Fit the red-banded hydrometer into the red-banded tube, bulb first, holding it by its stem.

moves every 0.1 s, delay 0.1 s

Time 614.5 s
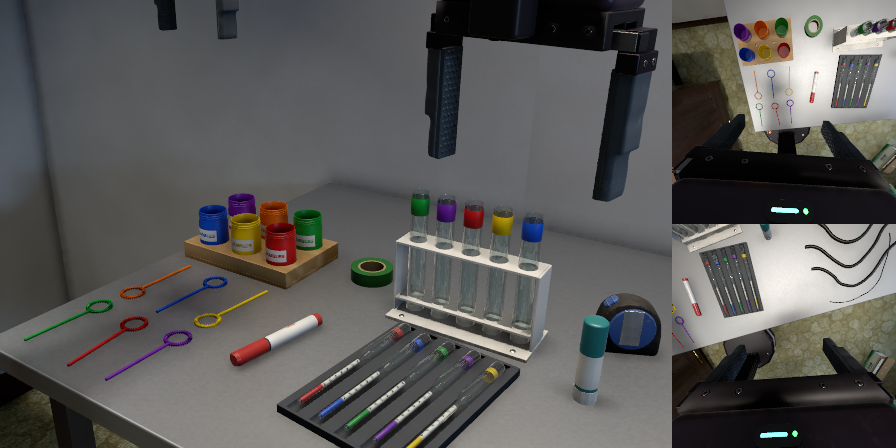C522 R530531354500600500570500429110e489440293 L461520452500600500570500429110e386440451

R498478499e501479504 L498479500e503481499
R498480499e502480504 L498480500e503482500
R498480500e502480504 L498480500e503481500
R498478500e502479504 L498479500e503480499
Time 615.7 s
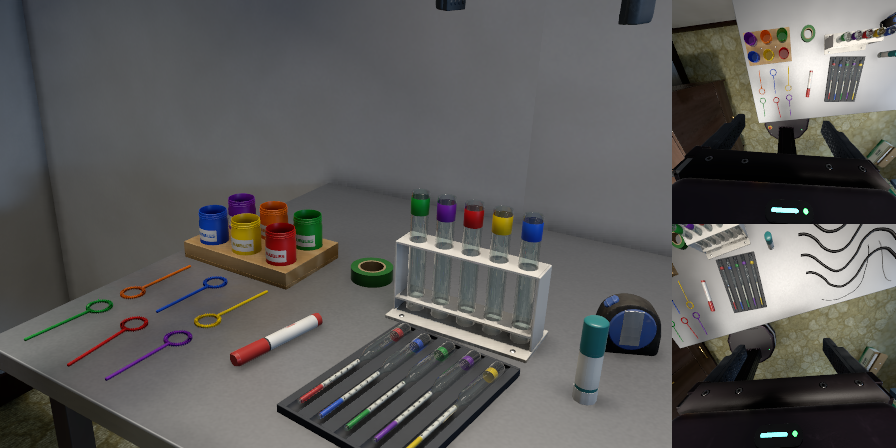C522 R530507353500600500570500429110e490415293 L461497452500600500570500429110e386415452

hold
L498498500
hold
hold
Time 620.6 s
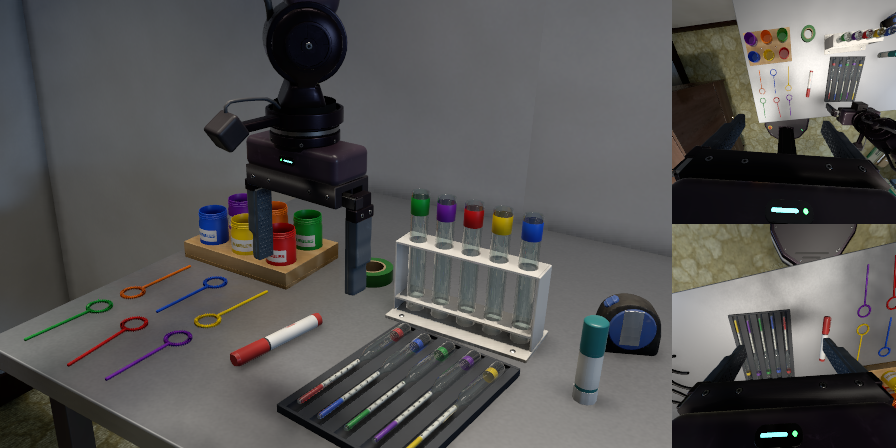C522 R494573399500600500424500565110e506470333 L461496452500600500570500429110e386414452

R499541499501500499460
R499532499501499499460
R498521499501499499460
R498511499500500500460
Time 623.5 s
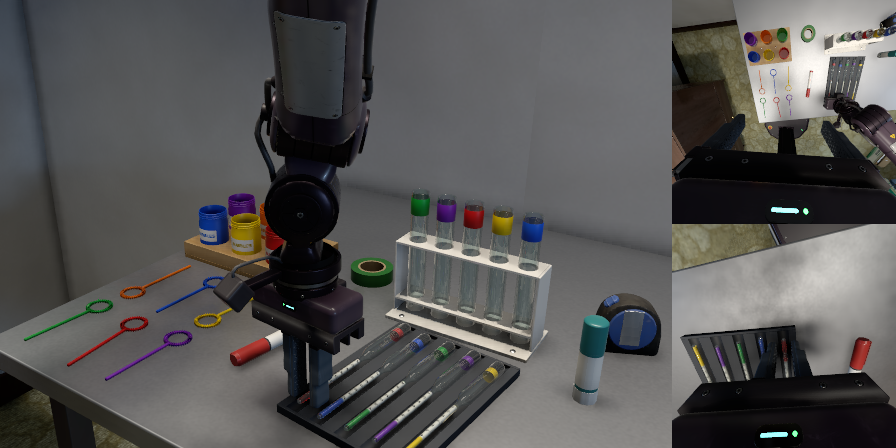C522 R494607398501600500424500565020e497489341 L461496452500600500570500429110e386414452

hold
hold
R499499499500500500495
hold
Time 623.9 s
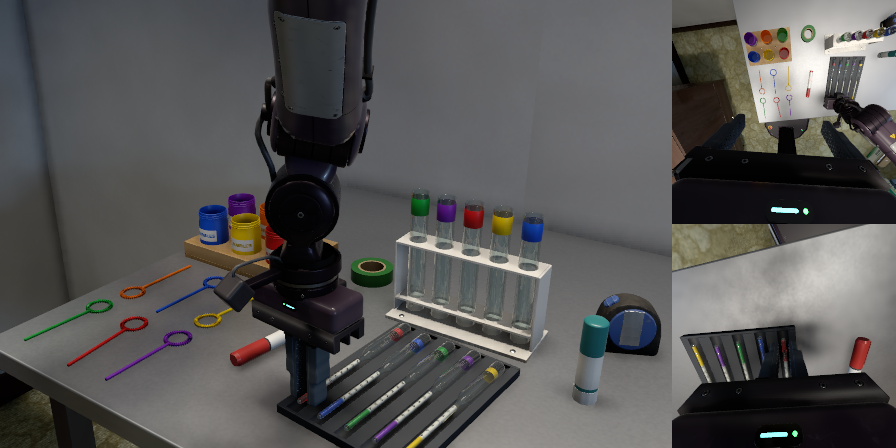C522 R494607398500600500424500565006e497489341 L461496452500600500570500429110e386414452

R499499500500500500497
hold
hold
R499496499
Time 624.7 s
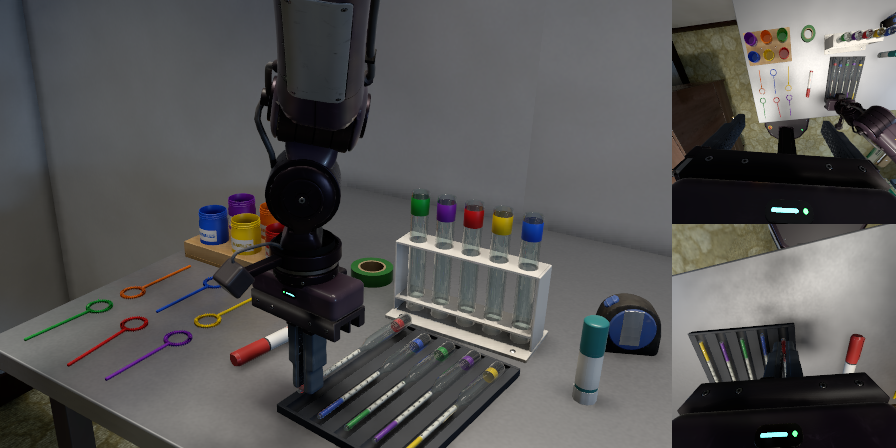C522 R494601399500600500424500565005e499485340 L461496452500600500570500429110e386414452

R499480499
R499485500
R499491499
R499495499
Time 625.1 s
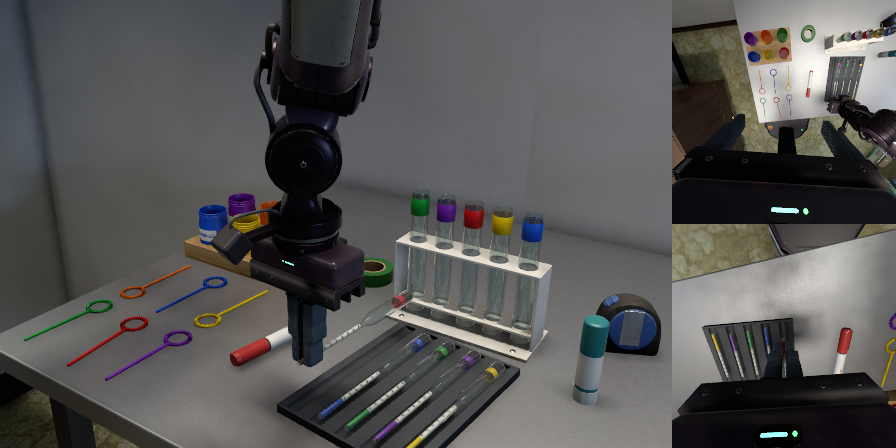C522 R494595398500600500424500565005e501482339 L461496452500600500570500429110e386414452

hold
hold
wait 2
R495493503502502502500
R491486507504506505500
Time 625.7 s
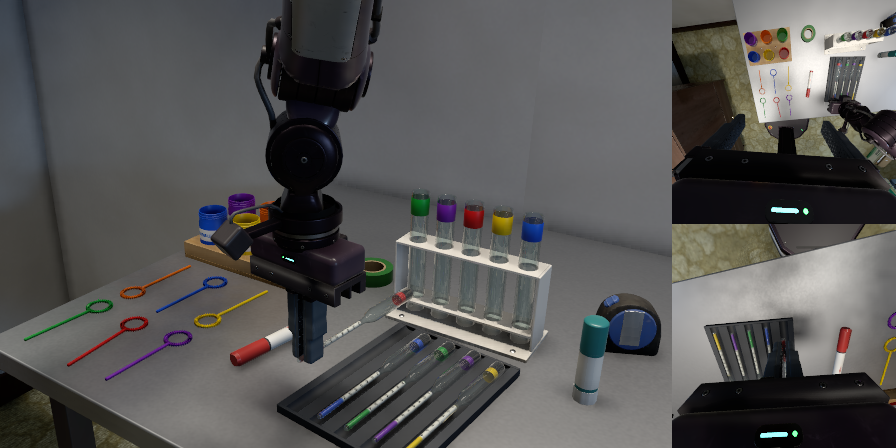C522 R494595398500600500424500565005e501481338 L461496452500600500570500429110e386414452

R488479510505510508500
R486475513506512510500
R486472515507513511500
R486471515508513511500
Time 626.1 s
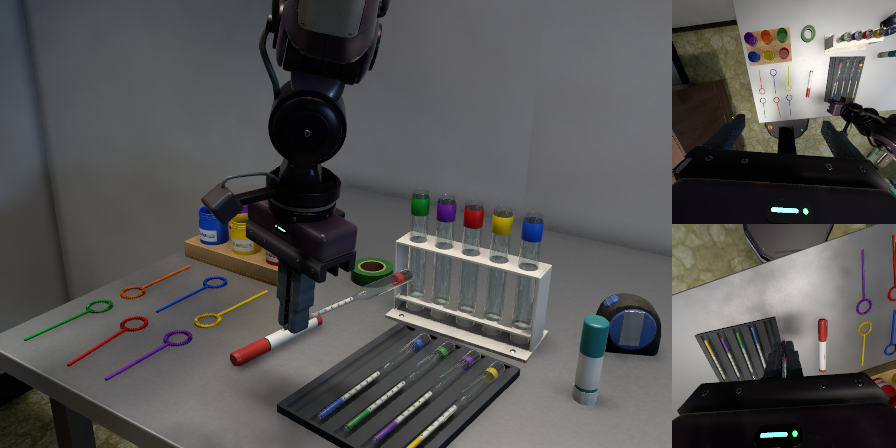C522 R489587403490599508434487574005e503479333 L461496452500600500570500429110e386414452

R487471516508513511500
R488471516508513511500
R490471517508513511500
R491471517507513511500
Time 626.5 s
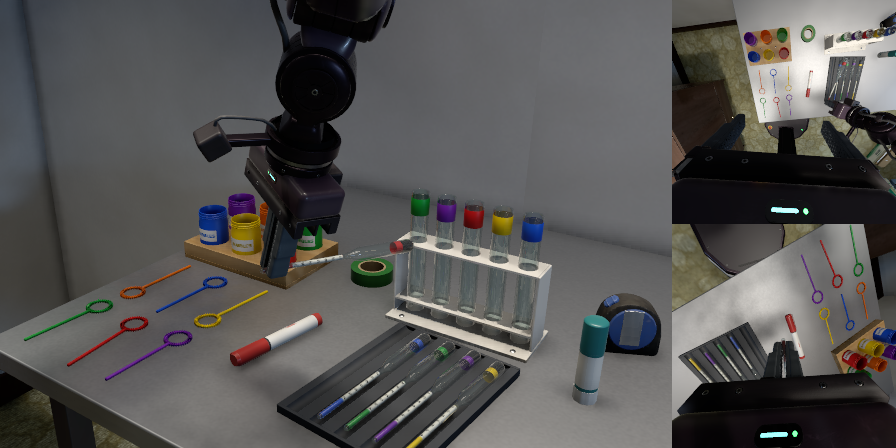C522 R484572411475593525457466583005e505478324 L461496452500600500570500429110e386414452

R493471517507513511500
R495471517508513511500
R498472517508513511500
R499472518508513512500
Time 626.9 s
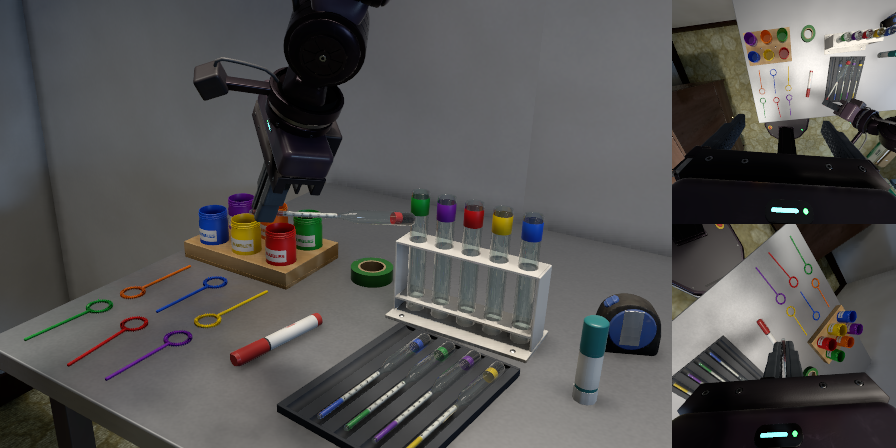C522 R482561418467586539478453585005e505478319 L461496452500600500570500429110e386414452

R501473518508513511500
R504473517508513511500e500500493
R506474517507513511500
R508475517507513511500
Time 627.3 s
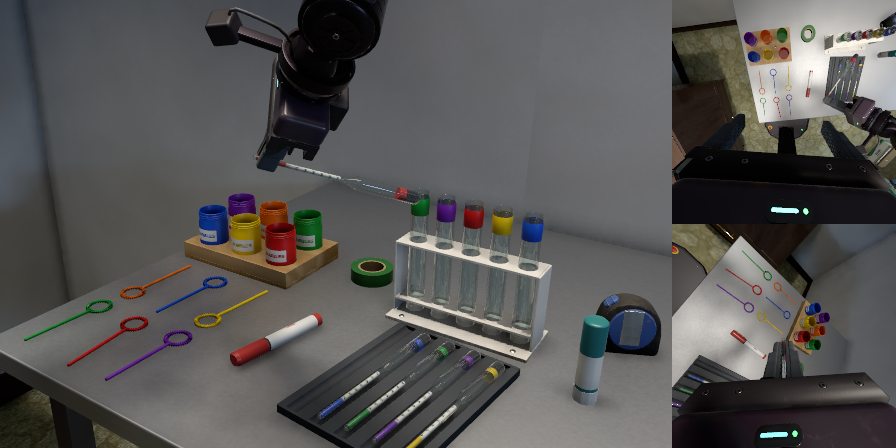C522 R483549426462574556504441581005e505479314 L461496452500600500570500429110e386414452

R509476516508513511500
R511477516508513511500
R513479515508513511500
R515481514508513510500
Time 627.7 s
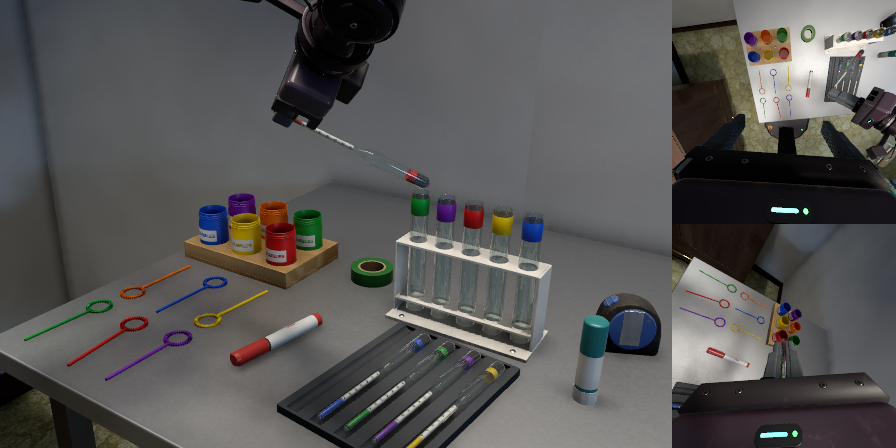C522 R487539433463561571530436571005e504480310 L461496452500600500570500429110e386414452

R516482513508513510500
R517482513507513511500
R519483512507514511500
R520484511508514511500
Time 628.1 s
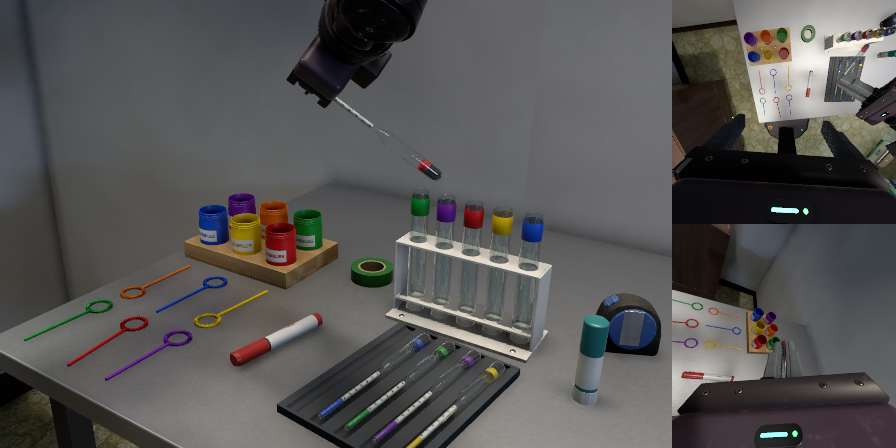C522 R495531439470546583554436555005e502483307 L461496452500600500570500429110e386414452

R521486509508513511500
R521486508508513511500
R521486507508513511500
R522486506507513510500
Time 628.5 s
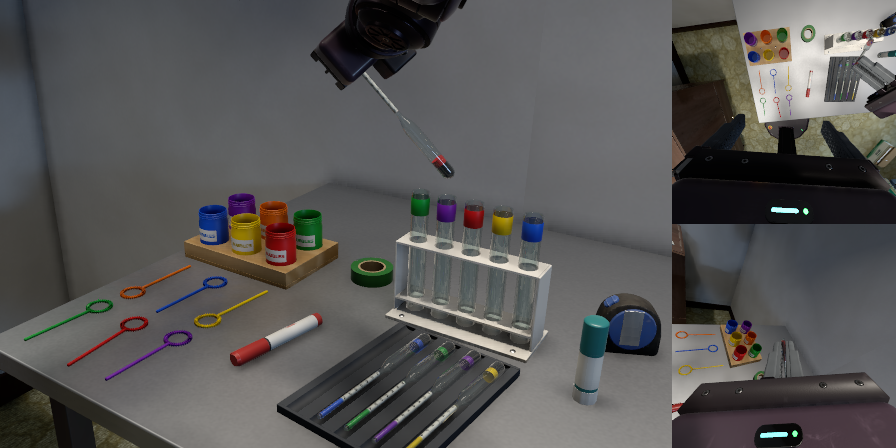C522 R505525444481532593574442535005e500488305 L461496452500600500570500429110e386414452

R523487505507514510500
R523489503508514511500e496509502
R523492501508513511500
R524493500507513510500
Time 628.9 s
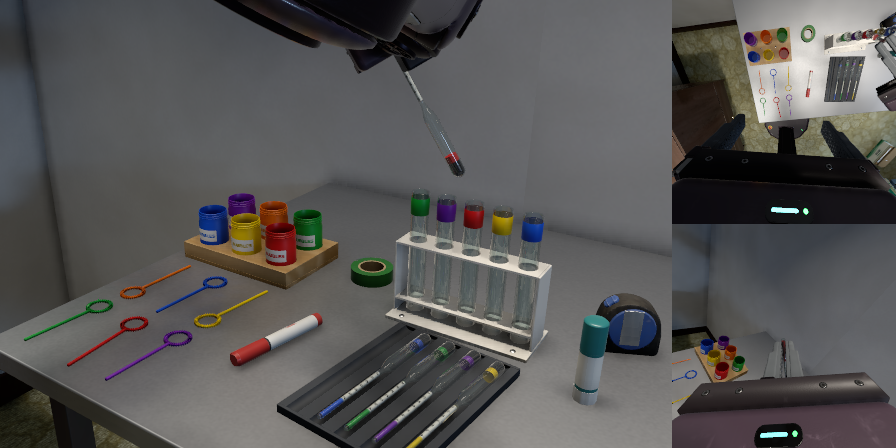C522 R517519446499517598589455509005e498492305 L461496452500600500570500429110e386414452

R523495499507514511500
R522497498508514511500
R522498496508513511500
R521498495507513511500
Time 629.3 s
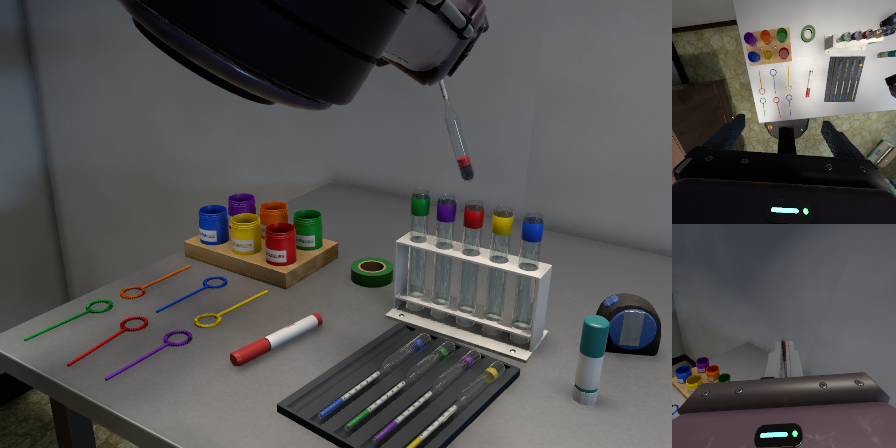C522 R527518446515509599594469489005e495497305 L461496452500600500570500429110e386414452

R520499493507513510500
R519500492507513510500
R516500492507512510500
R513499492506511508500
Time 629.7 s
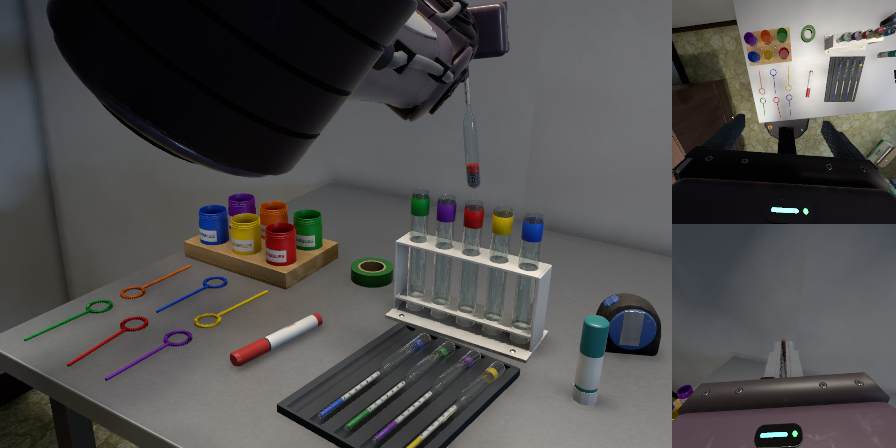C522 R537518443533502594594488468005e492502305 L461496452500600500570500429110e386414452

R508499494504508506500
R504499497502504503500
R500499499501502501500
hold
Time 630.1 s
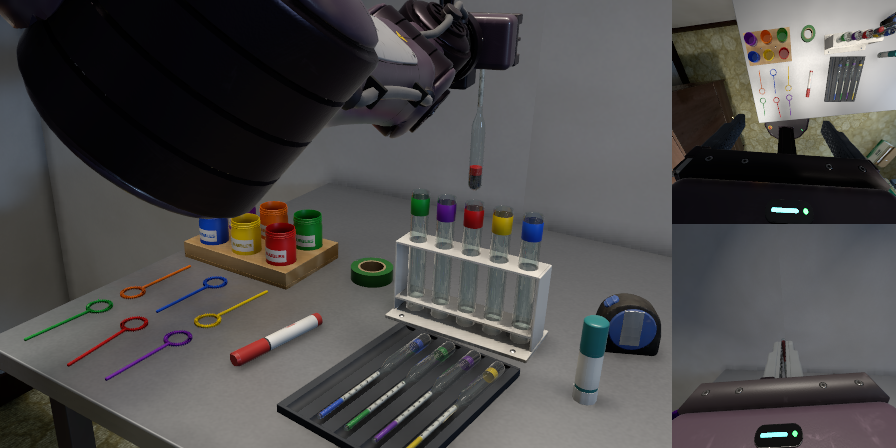C522 R542518440544500590590499456005e489505306 L461496452500600500570500429110e386414452

hold
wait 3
R498498500
R498498501
hold
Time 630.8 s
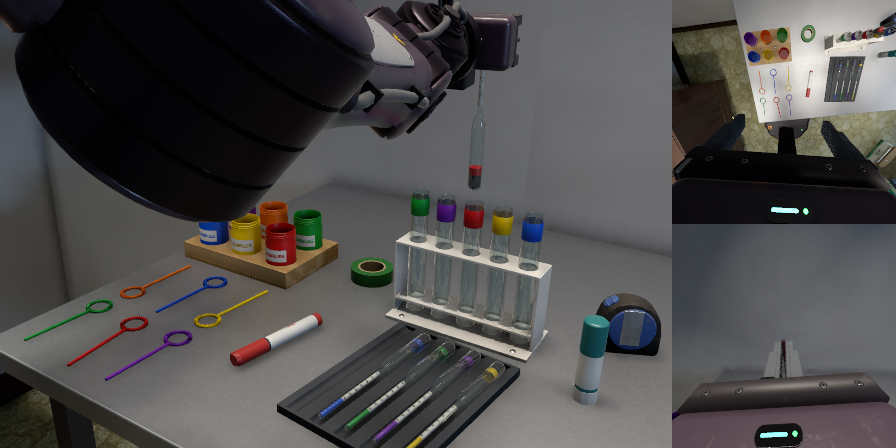C522 R542518440544500590590499456005e489505306 L461496452500600500570500429110e386414452

hold
hold
R499504499
R500508498
R500510499
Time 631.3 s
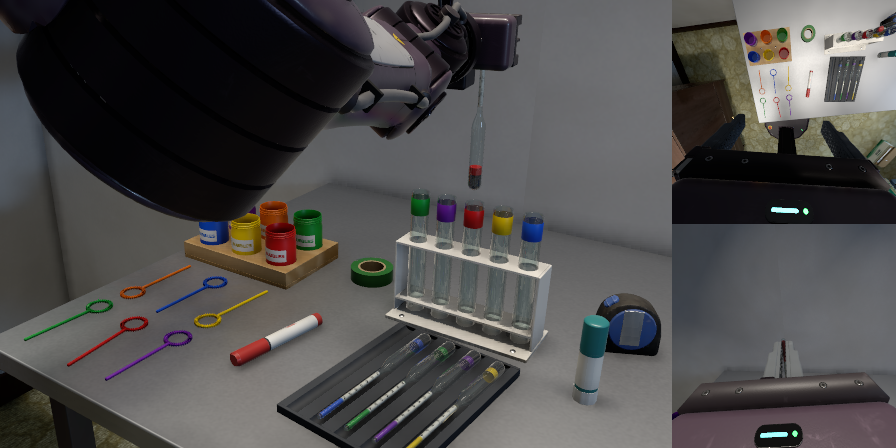C522 R542519440544500590590499456005e488506306 L461496452500600500570500429110e386414452

R499509500
R498510500
R498512500
R498516500e499503508
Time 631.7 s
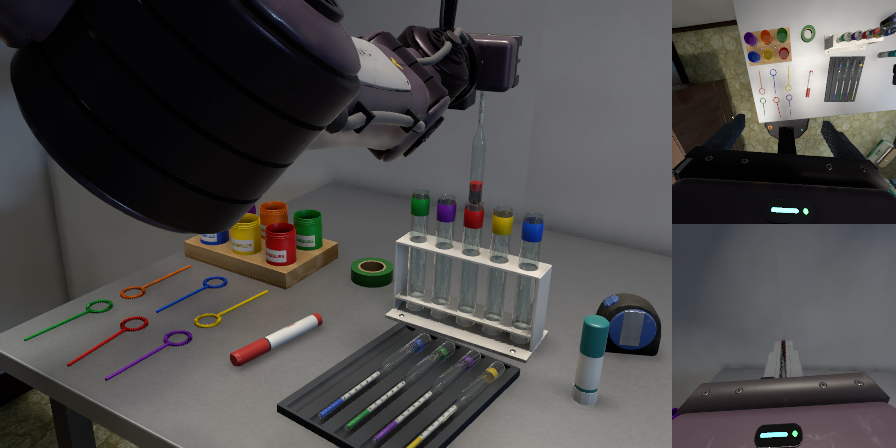C522 R542523440544500590590499456005e488507307 L461496452500600500570500429110e386414452

R499521499
R499528499
R498535500
R498539500
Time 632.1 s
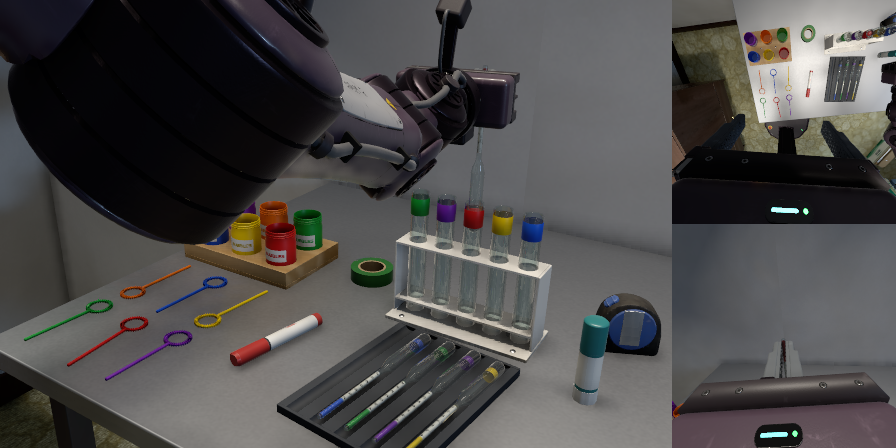C522 R542533440544500590590499456005e486510310 L461496452500600500570500429110e386414452

R498540500
R498538500
R498533499
R498526499
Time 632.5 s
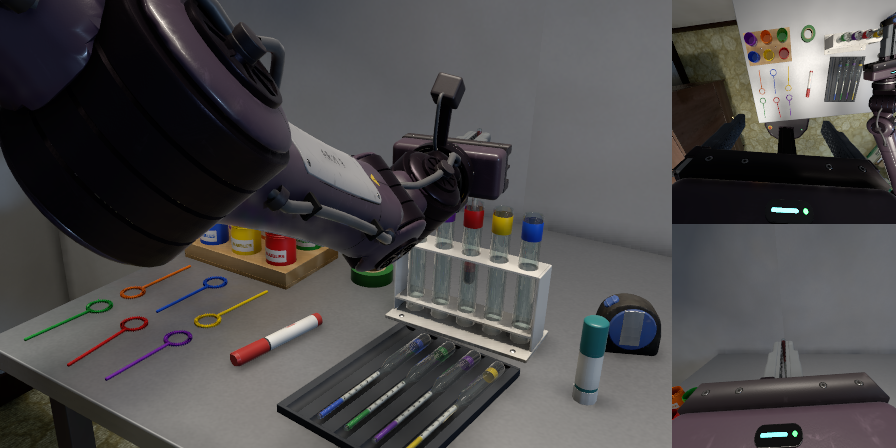C522 R542551440544500590590499456005e481515317 L461496452500600500570500429110e386414452

R499519499
R499512500
R499508499
R499504499
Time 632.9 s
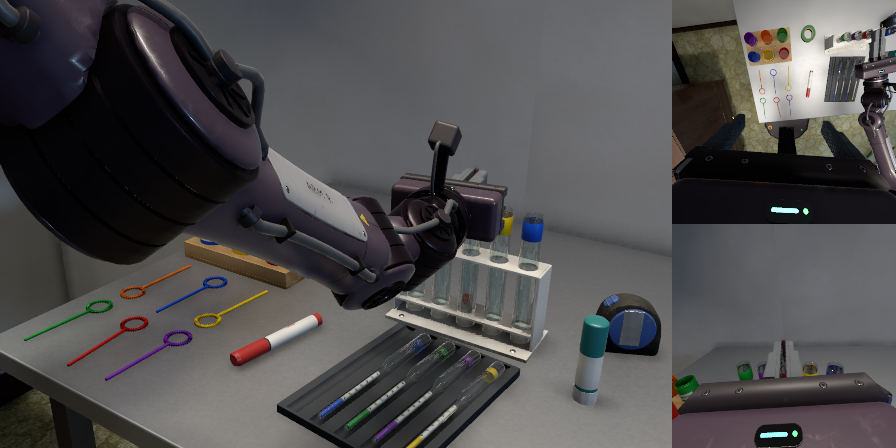C522 R542561440544500590590499456005e477518323 L461496452500600500570500429110e386414452

R499501499
hold
hold
R499501500
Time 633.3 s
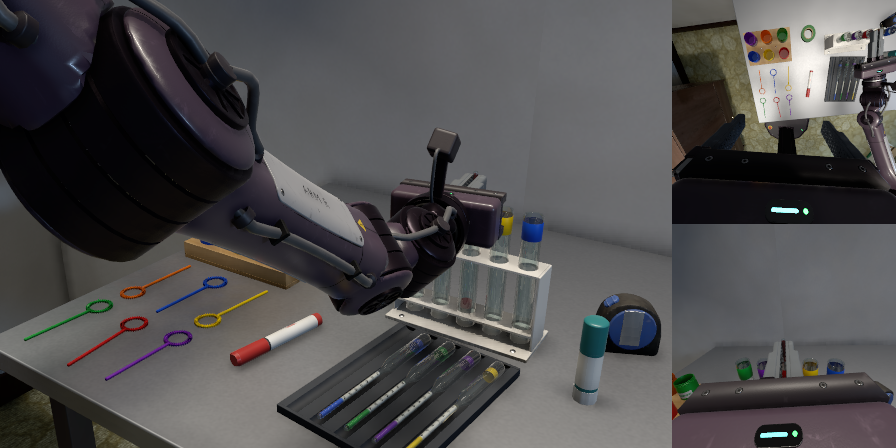C522 R542562440544499590590499456005e477518324 L461496452500600500570500429110e386414452

hold
R498501499500500500535
hold
hold
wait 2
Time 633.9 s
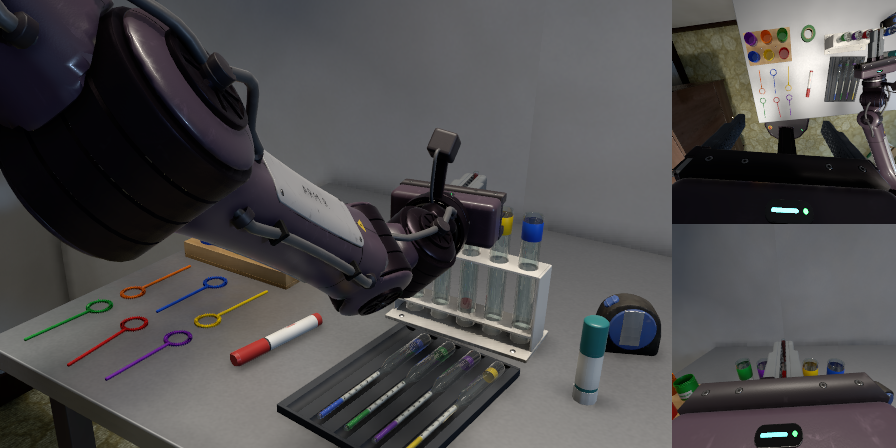C522 R542562440544499590590499456005e477518324 L461496452500600500570500429110e386415452

R499499500
hold
hold
R497498498
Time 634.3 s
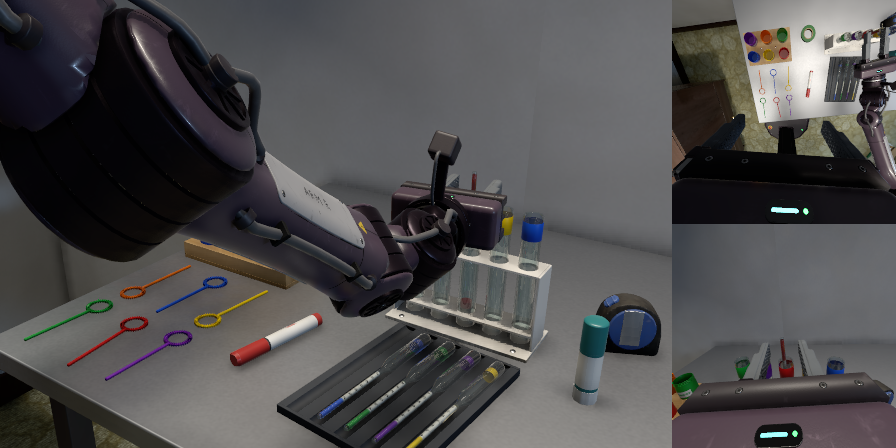C522 R542562440544500590590500456040e477518325 L461496452500600500570500429110e386414452

R495496493
R492493486
R490485478
R486477473e509491462
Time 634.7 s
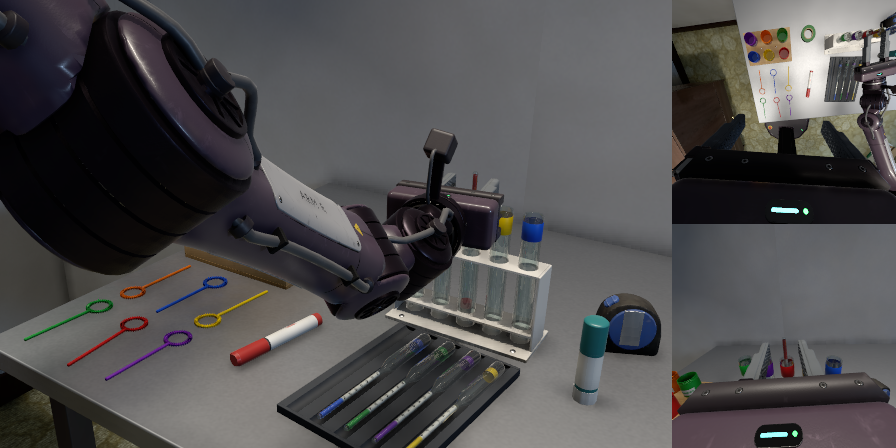C522 R541561437545500590590499455040e477518320 L461496452500600500570500429110e386414452

R485471472
R485469474
R489473481
R492481488
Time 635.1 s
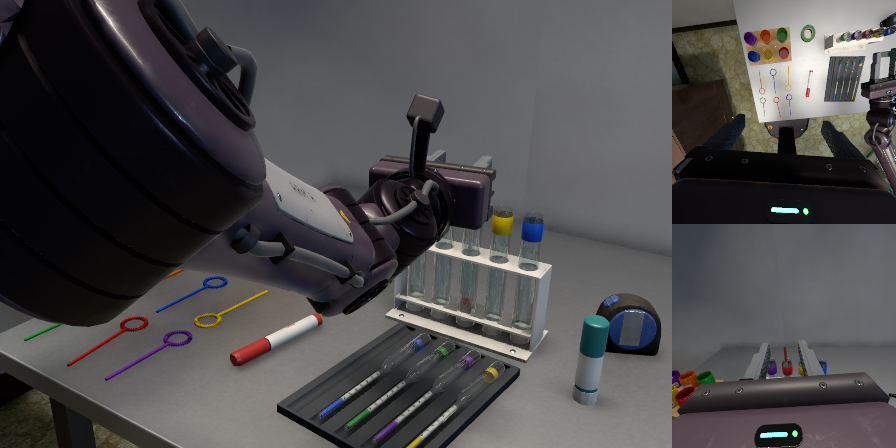C522 R534548424545500590590500455040e481511298 L461496451500600500570500429110e386414452

R496489495
hold
hold
hold
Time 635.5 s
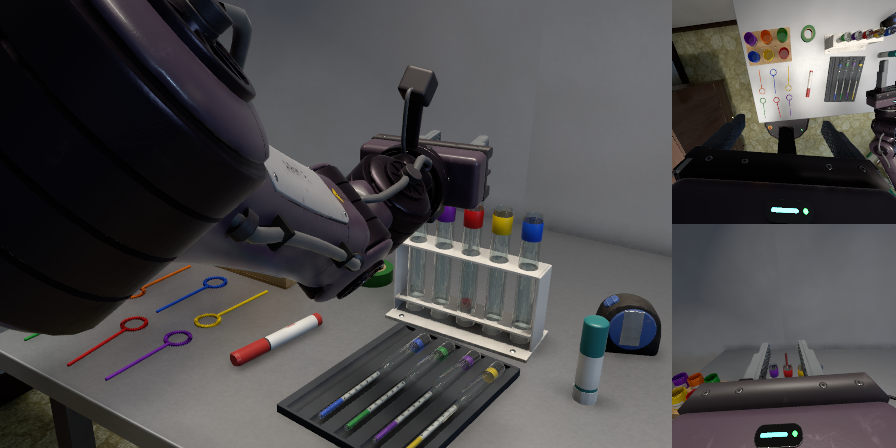C522 R533545422545500590590500455040e481510296 L461496452500600500570500429110e386415452

hold
R498499500
hold
hold
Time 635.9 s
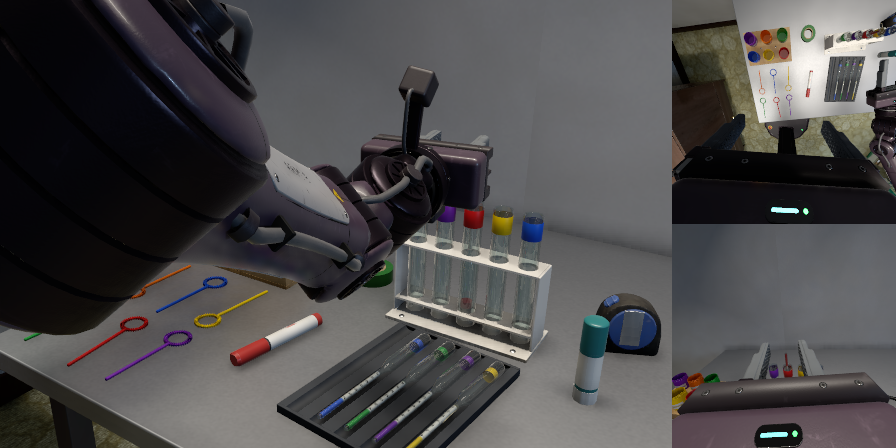C522 R533545422544500590590500456040e481510296 L461496452500600500570500429110e386414452

hold
hold
hold
hold
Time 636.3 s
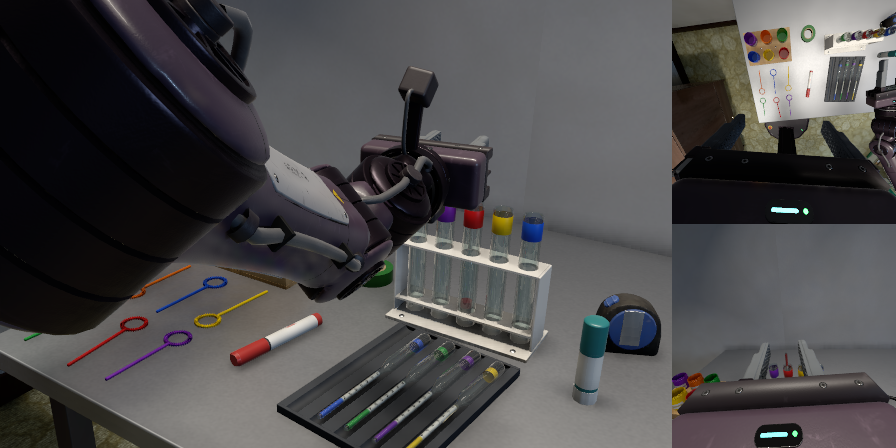C522 R533545422544500590590500456040e481510296 L461496452500600500570500429110e386414452

hold
hold
hold
hold
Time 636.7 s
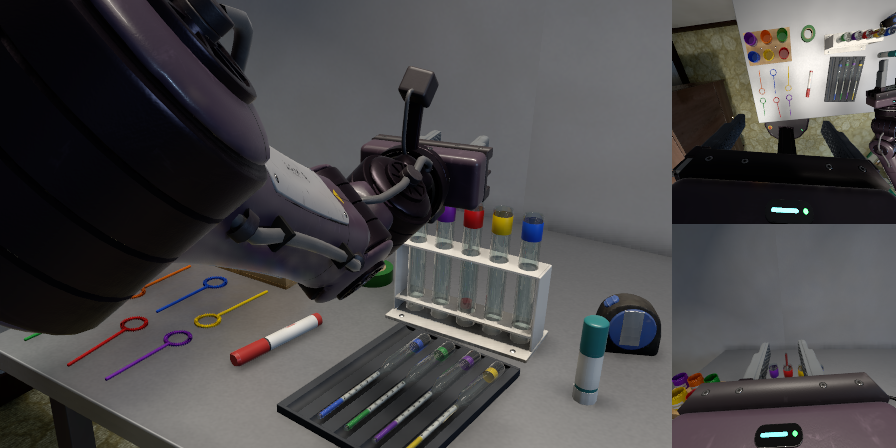C522 R533545422544500590590500456040e481510296 L461496452500600500570500429110e386414452

done
